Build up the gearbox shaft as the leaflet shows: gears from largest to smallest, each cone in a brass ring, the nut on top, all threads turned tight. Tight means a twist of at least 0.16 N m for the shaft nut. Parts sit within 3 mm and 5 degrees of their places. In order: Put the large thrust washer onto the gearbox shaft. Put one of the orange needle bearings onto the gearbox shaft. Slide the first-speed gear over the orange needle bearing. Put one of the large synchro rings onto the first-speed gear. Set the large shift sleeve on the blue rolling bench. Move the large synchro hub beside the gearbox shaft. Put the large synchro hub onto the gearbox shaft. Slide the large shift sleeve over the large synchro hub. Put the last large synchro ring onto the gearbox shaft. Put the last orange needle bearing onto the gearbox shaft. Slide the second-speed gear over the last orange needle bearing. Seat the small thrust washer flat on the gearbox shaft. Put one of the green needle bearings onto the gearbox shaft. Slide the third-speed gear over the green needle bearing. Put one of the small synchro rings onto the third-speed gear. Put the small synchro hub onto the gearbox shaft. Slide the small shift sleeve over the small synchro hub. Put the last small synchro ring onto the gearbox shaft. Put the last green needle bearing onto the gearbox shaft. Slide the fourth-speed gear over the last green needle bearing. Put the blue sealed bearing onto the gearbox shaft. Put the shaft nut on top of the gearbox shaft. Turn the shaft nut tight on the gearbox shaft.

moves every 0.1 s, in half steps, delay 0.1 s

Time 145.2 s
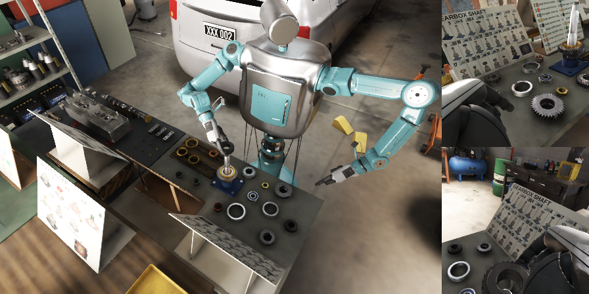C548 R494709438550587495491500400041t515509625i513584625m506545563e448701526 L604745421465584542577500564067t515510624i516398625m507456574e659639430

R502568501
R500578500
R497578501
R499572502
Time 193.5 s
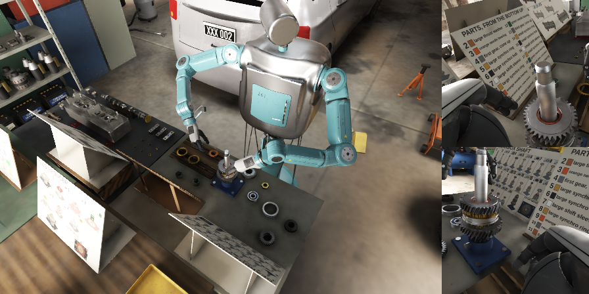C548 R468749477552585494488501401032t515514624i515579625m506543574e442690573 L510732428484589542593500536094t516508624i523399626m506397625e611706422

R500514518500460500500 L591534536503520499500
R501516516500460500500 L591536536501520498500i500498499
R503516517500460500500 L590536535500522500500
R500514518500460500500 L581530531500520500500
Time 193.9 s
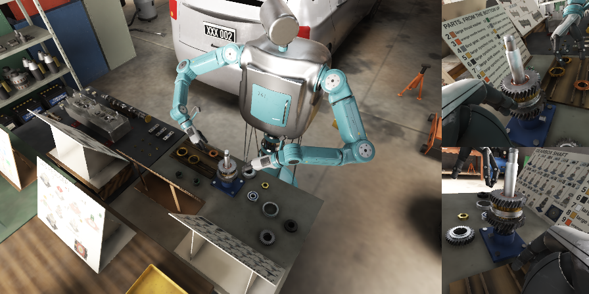C548 R468752481552585509517500401032t515514624i515579625m506543574e443694569 L530739435490589544598500522095t515509624i523399626m506397625e630705425

R500514518502460501500 L564524525501514498500
R502516519502460501500 L541516516503510499500i501496499
R503516517500462500500 L519508507
R502512514500466500500
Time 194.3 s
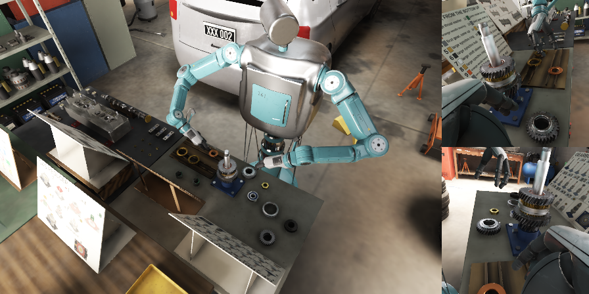C548 R468755485547585523544500410032t515514624i515579625m506543574e443698563 L543744440495589545599500511094t515509624i523401626m506397625e641702428

R501510512502472501500
R500506509502482501500
R500504504500492500500
hold
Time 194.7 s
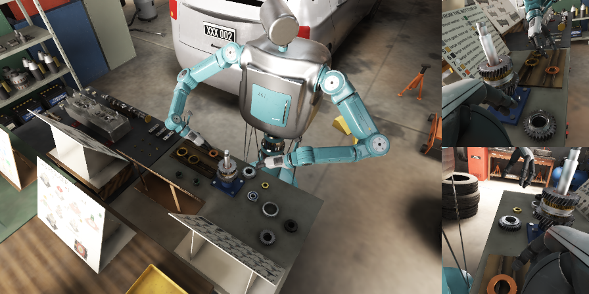C548 R468757488542585533561500421032t515514624i515579625m506543574e444700557 L544744441495589546599500510096t515509624i524397625m506397625e642702428

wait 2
Lt500501500m500501500
Li497499500m499515499
Lt500502499i495498499m499542486
Lt500503499i493497498m500553462
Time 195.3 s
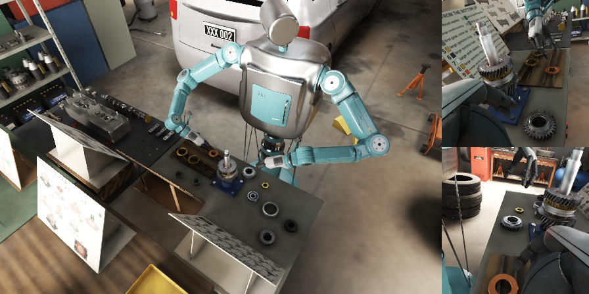C548 R468757488542585533562500421032t515514624i515579625m506543574e444700557 L544744441495589546599500510094t515509624i523397625m506402625e642702428

Li494497498m501537456
Lm501515470
hold
Lm500501493
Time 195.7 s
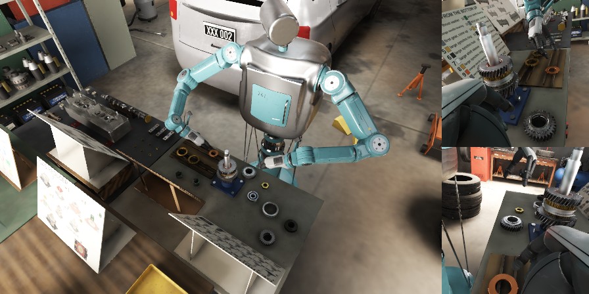C548 R468757488542585533562500421032t515514624i515579625m506543574e444700557 L544744441495589546599500510070t515512623i516399625m506455581e642702428

hold
hold
hold
hold
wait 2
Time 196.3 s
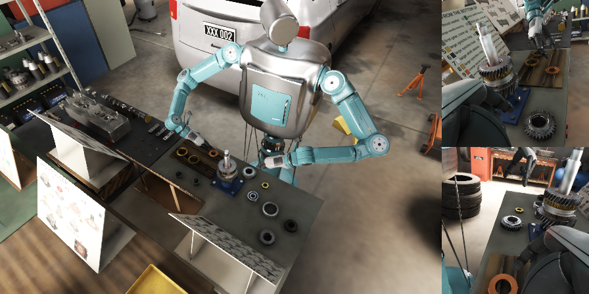C548 R468757488542585533562500421032t515514624i515579625m506543574e444700557 L544744441495589546599500510070t515512623i515399625m506456574e642702428

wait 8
R515514492 Lt500493501i500502500
R529528485 Lt500491502i500503501
R533540483 Lt500483503i500512502m500500498
R528542485 Lt500498500i500499499m500501500
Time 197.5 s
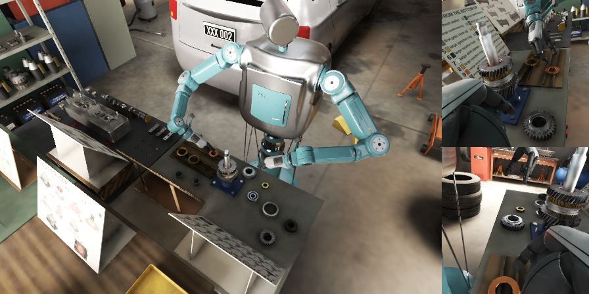C548 R472762486542585533562500421032t515514624i515579625m506543574e446704555 L544744441495589546599500510056t515502625i515405627m506456573e642702428

R518542491 Lt500491501i500504501m500500499
R508538497 Lt500506499i500494498m500500501
R502524501
hold
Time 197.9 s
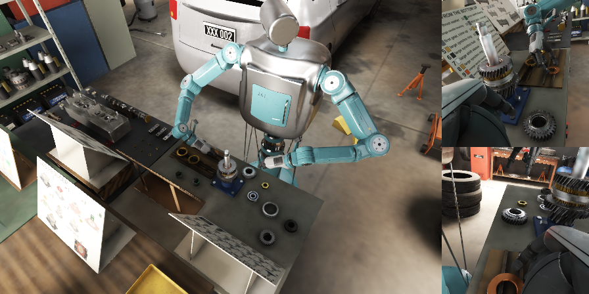C548 R475769485542585533562500421032t515514624i515579625m506543574e448707553 L544744441495589546599500510056t515503625i515406627m506456574e642702428

hold
hold
R498500499t500506500i500495500
hold
R499500497t500506500i500495500
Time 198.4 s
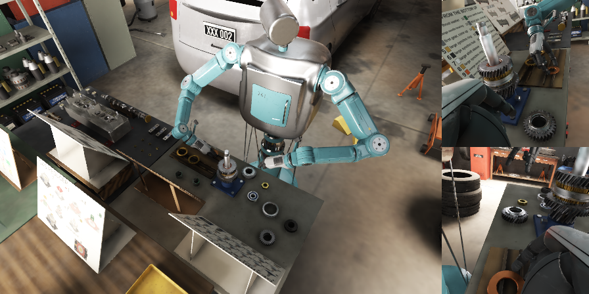C548 R475769485542585533562500421028t515517625i515576625m506543574e448707553 L544744441495589546599500510058t515505625i515406627m506456574e642702428

Rt500505500i500495500
Ri500495500
Rt500504500i500495500
Rt500505500i500494500
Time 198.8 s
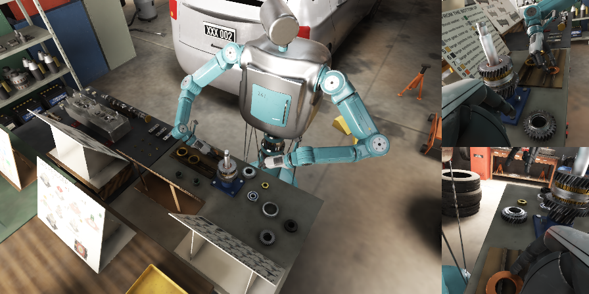C548 R475769485542585533562500421020t516523625i515570626m506543574e448707552 L544744441495589546599500510058t515505625i515406627m506456574e642702428

Rt499500500i499499500
Rt500510498i501490498m500500499
Rt501520494i502480494m500500497
Rt502527491i504473490
Rm500500497
Rm500500497
Rm500500497
Rm500500497
hold
Rm500500497
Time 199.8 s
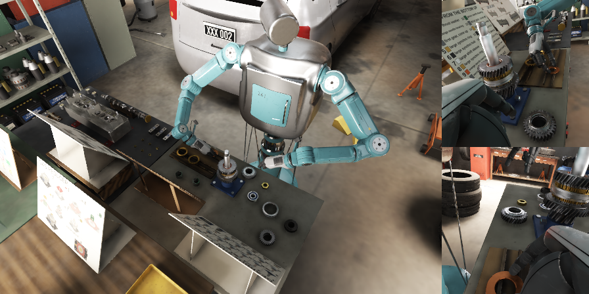C548 R475769485542585533562500421019t516523625i516570626m506544568e448707552 L544744441495589546599500510058t515505625i515406627m506456574e642702428

R500498500
R500478500m500500497
R501456498t502524493i503477492
R504438491500506500500t501516496i502484495m500501498
R508430479500512500500t501513497i501488497e481472511
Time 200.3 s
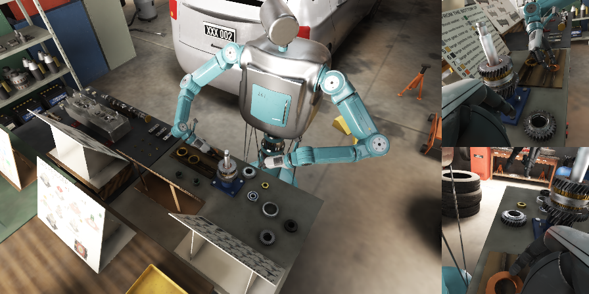C548 R475765485542585533562500421019t516522625i516570626m506544564e447706553 L544744441495589546599500510058t515505625i515406627m506456574e642702428

R513418464500522500500m500501499e480470508
R517408452500530500500e482472505
R519404447500534500500t501514497i501486497e484474501
R521402448501534498500t501517496i501483495
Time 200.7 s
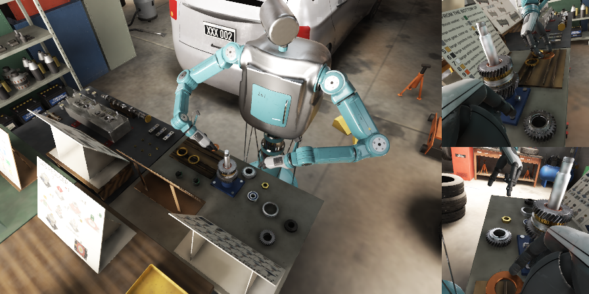C548 R477748478545585527550501413020t516522625i516570626m506545563e443700555 L544744441495589546599500510058t515505625i515406627m506456574e642702428

R522404446499534497500t501519495i502481494
R524406443498534499500t502522494i503478493
R526410437500534500500t502525493i504476492
R527414431501536498500t502527492i503474491
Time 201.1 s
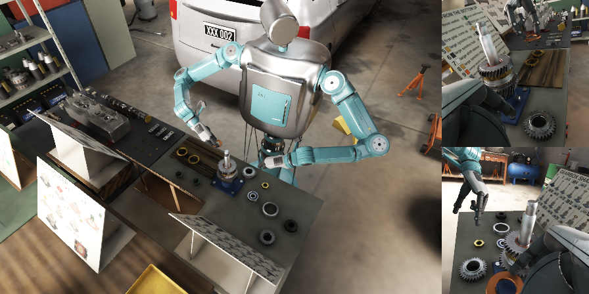C548 R482729466550585515527500404020t516522625i516570626m506545563e441695552 L544744441495589546599500510058t515505625i515406627m506456574e642702428

R529420427501536498500
R530426426498534499500
R531440428498530499500
R527458435500526500500
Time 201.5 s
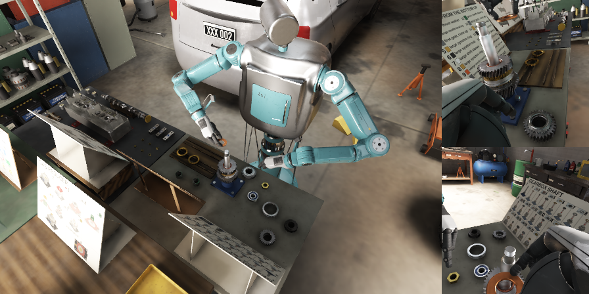C548 R488712451553585502503500400020t515522625i514570625m506545563e440693540 L544744441495589546599500510058t515505625i515406627m506456574e642702428

R522486446500516500500
R517506457t502524493i504477493
R508512475t501517496i503484496
Rt500513497i502488497
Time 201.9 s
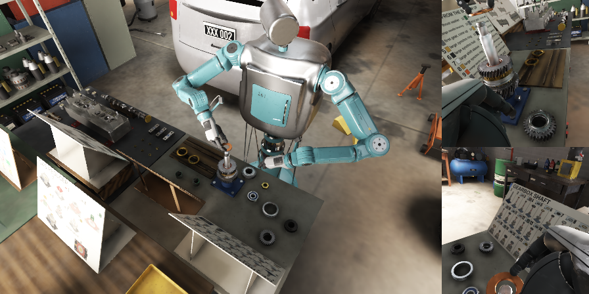C548 R493707439553585496491501400020t515522625i514570626m506545563e443693528 L544744441495589546599500510058t515505625i515406627m506456574e642702428

R500500500
Rt501513497
hold
R500504500
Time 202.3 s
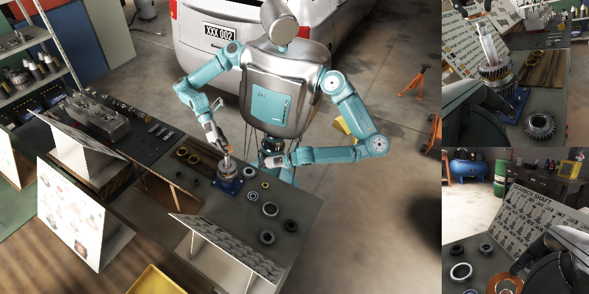C548 R494708438553585495491500400020t515522624i515570626m506545563e443693527 L544744441495589546599500510058t515505625i515406627m506456574e642702428

R498512499
R498524499
R500534500
R500538500
